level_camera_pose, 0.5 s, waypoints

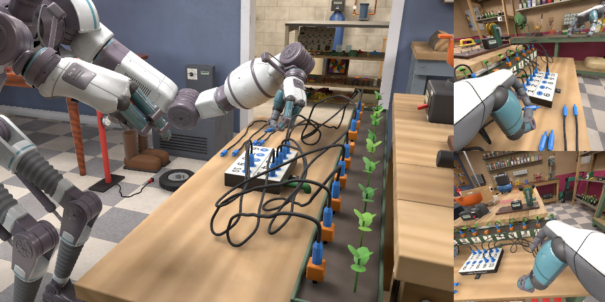R -148 213 662, 39 76 52, 81 -1 -59, 50, tips 21 9 154, 21 106 155, 9 55 93. L 131 351 1038, -43 87 -25, -28 13 95, 0, tips 24 -42 133, 27 -69 136, 9 -56 78. Base. Camera 409, 0 37 93, 100 0 0
R463553415539576552581499441050t500500500i500500500m500500500 L533588509457587475472513595000t500500500i500500500m500500500 B500500500

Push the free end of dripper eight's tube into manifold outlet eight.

R463553415539576552581499441051t501500500m500500499 L528583498498595470509530595000t501493497i501507497
